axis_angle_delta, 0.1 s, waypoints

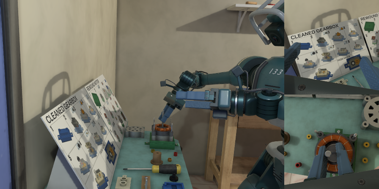R 461 -186 121, 51 10 -85, 19 -98 0, 17. L 476 220 297, 89 -45 -7, -44 -81 -38, 110. Base. Camera 670 921 453, -10 -98 -20, -99 9 4

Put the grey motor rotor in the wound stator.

right position: 0.0 0.0 0.0; rotation: -0.62 0.49 0.61 0.2; gripper: 2.2
left position: 0.0 0.0 0.0
base: 0.0 0.0 0.0
